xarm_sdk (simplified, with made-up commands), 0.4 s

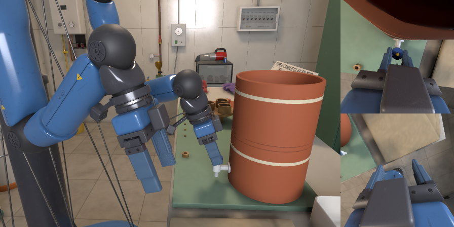R 426 -302 989, 34 -6 -94, -9 -100 3, 75. L 525 -57 888, 36 5 -93, 14 -99 0, 29. Base. Camera 515 -649 1223, -19 92 -33, 98 19 -1
right.set_servo_cartesian([426.0, -301.6, 988.6, 178.3, -20.2, -4.5])
right.set_gripper_position(680)
left.set_servo_cartesian([525.4, -57.1, 888.4, 180.0, -21.6, 8.1])
left.set_gripper_position(259)
base.move(0.0, 0.0, 0.0)

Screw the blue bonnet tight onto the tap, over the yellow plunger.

right.set_servo_cartesian([426.4, -301.4, 988.5, 178.3, -20.2, -4.5])
left.set_servo_cartesian([527.0, -57.1, 889.2, 180.1, -21.8, 8.2])
left.set_gripper_position(395)
base.move(0.2, -0.2, 0.0)
